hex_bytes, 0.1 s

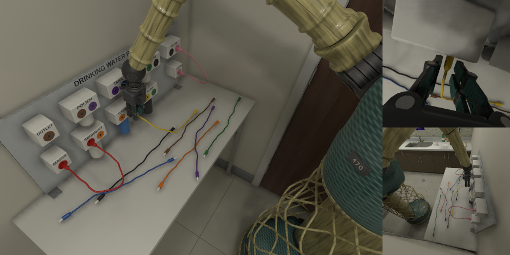R -219 701 748, -13 99 9, 54 -1 84, 26. Base. Camera 867, 3 72 69, 100 -4 0

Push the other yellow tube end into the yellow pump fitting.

8187FC7DF802806800BCF800800800
